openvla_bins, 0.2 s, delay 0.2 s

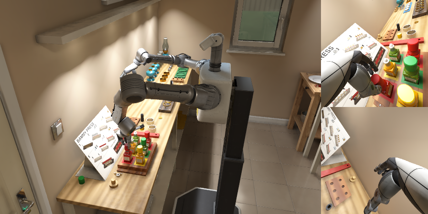R -234 -193 1935, 0 88 47, -96 13 -25, 104, tips 9 -10 133, 25 112 135, 6 113 135, -11 113 131. L -203 228 1515, 8 85 52, 56 39 -73, 41, tips 14 -21 134, 27 -79 135, 6 -78 135, -11 -46 64. Base. Camera 1915, 0 -88 -48

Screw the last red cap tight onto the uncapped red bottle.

128 128 128 128 128 128 255 128 128 128 128 128 128 128 128 128 128 128 128 127 128 126 121 54 90 100 128 127 128 128 128 128 128 128 128 128 129 129 128 128 128
